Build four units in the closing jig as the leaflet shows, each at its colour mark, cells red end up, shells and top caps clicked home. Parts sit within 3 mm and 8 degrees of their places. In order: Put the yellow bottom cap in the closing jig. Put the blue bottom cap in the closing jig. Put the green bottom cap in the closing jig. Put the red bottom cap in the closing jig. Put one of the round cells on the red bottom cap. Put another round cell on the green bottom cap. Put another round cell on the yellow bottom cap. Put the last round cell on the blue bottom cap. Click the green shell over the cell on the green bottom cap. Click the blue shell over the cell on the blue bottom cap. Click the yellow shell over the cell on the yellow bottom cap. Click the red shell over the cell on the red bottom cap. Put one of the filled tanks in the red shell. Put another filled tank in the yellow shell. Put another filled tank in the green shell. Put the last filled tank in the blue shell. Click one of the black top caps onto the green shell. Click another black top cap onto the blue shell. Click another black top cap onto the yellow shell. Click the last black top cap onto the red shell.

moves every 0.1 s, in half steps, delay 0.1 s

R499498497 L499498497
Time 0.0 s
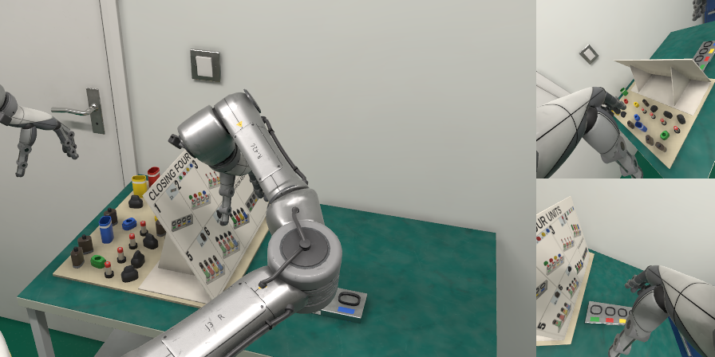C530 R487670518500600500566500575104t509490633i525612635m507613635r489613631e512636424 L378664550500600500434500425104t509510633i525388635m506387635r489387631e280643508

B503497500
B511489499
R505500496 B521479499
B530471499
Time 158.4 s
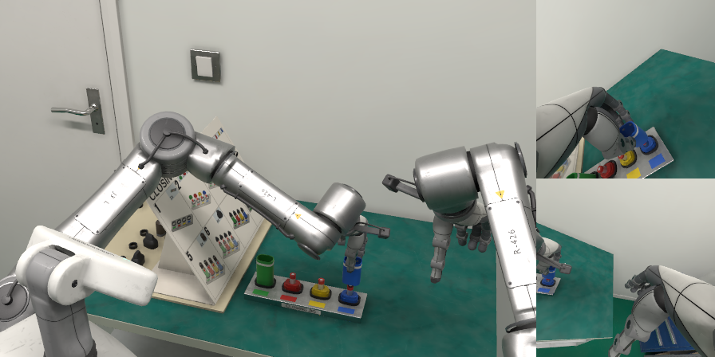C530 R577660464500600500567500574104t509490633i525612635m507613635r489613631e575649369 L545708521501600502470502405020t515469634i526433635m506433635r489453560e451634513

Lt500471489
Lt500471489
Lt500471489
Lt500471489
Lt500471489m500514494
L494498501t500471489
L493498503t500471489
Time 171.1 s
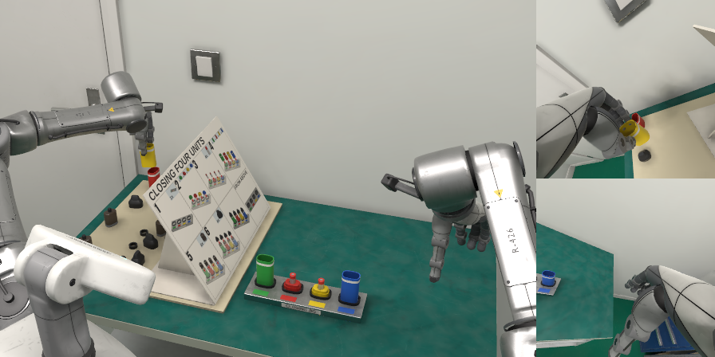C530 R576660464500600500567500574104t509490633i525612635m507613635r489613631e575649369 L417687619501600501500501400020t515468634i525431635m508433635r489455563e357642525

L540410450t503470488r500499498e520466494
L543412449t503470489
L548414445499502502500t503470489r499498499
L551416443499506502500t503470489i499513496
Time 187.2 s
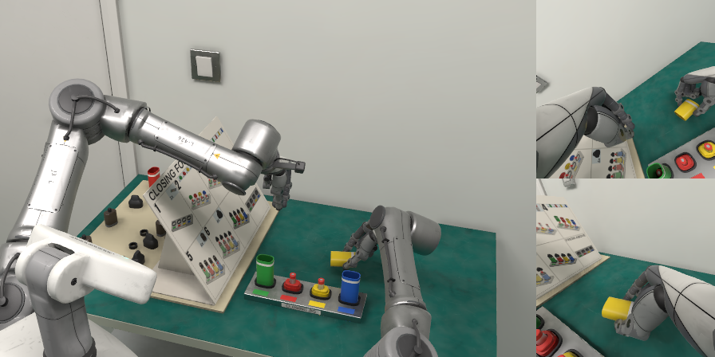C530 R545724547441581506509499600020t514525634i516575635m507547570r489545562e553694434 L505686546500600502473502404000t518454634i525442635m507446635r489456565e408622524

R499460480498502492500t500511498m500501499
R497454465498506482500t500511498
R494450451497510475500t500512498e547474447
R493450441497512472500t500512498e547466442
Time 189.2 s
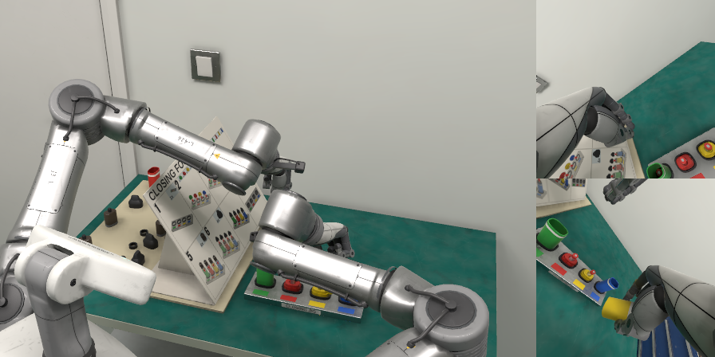C530 R534699497539590483543498590021t514525634i516574635m507549568r489546561e564656417 L505686546500600502473502404000t518454634i525442635m507446635r489456565e408622524

R490554465483498467500t499512497e462452530
R491566477483498467500t499511498e453464546
R493576488484498470500t499511498e442476560
R495578497485500471500t499511498e435486567
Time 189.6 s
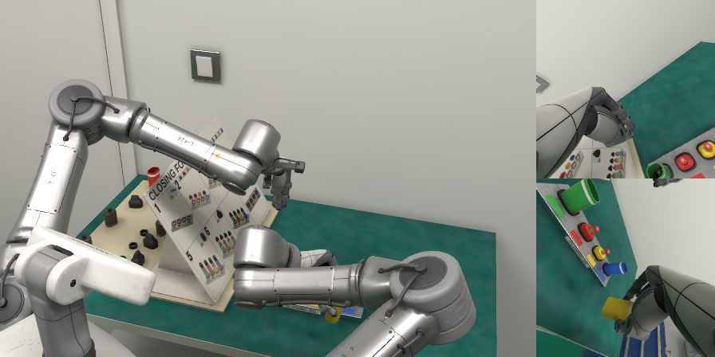C530 R533710489561575473541499591020t514525634i516574635m507549568r489546561e556646423 L505686546500600502473502404000t518454634i525442635m507446635r489456565e408622524

R497564498490500479500t499512498e441492557
R497544498494500487500t499512498e452490541
R499524497497500493500t499512498e468492524
R499510497498500496500t499512497e479494515
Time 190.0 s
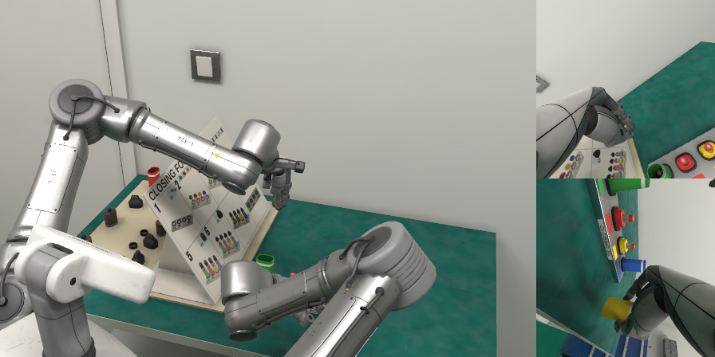C530 R533724488573561467541500591021t514525634i516574635m507549568r489546561e543642435 L505686546500600502473502404000t518454634i525442635m507446635r489456565e408622524

R499502497t499512497e483490508
R499500497t499512497e489488502
Rt499511498e492492502
Rt499511498
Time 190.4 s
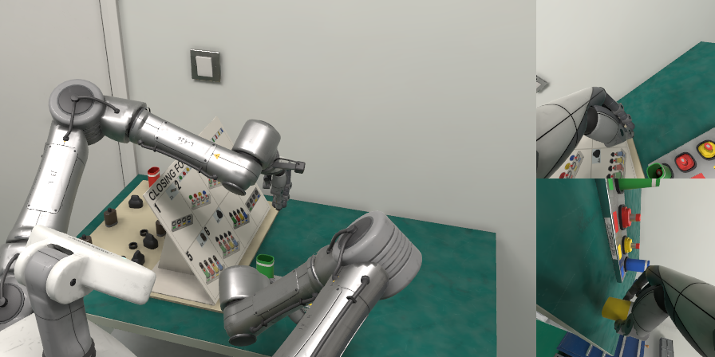C530 R533726488574559466541500591020t514525634i516574635m507549568r489546561e539640437 L505686546500600502473502404000t518454634i525442635m507446635r489456565e408622524

Rt499511498
Rt499512498
Rt499512498
Rt499512497
R501500498t499512497
Rt499511497
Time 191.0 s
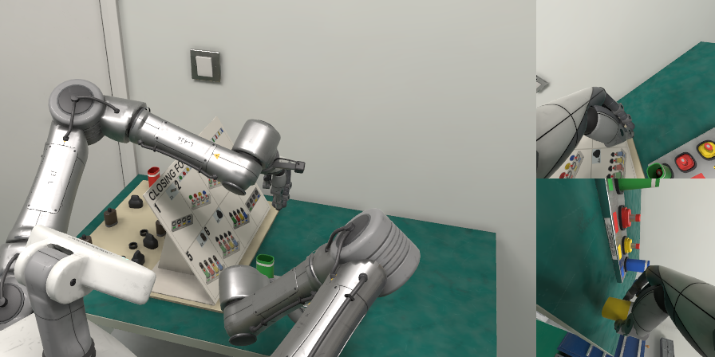C530 R533726488574559467541500591020t514525634i516574635m507549568r489546561e539639437 L505686546500600502473502404000t518454634i525442635m507446635r489456565e408622524

Rt499511498
Rt499511498
Rt499511498
Rt499512498
R501502498t499512498
R501510498502500501500t499512498
R499514497t499512497
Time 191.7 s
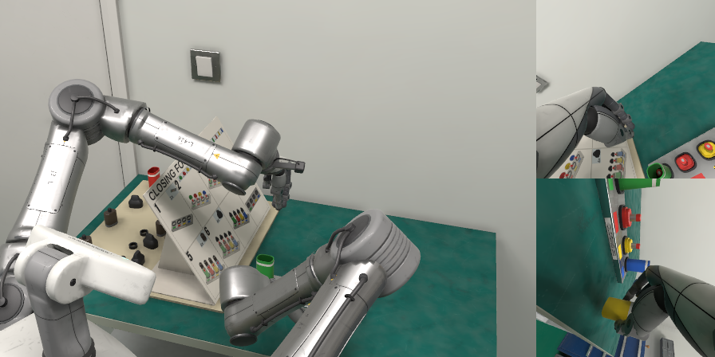C530 R533726488574559467541500591021t514525634i516574635m507549568r489546561e539639437 L505686546500600502473502404000t518454634i525442635m507446635r489456565e408622524

R499514497503500499500t499512497
R499510497t498511497
R499508497t498511498
Rt498511498
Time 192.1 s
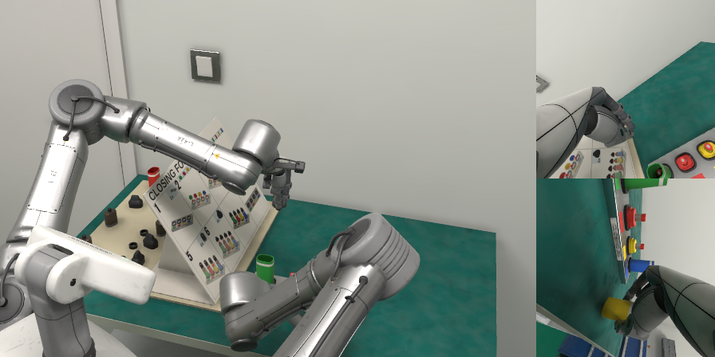C530 R533729489573559467541499591020t514525634i516574635m507549568r489546561e539642438 L505686546500600502473502404000t518454634i525442635m507446635r489456565e408622524

R501502498t498512498
Rt498512498
Rt498512498
Rt498512497
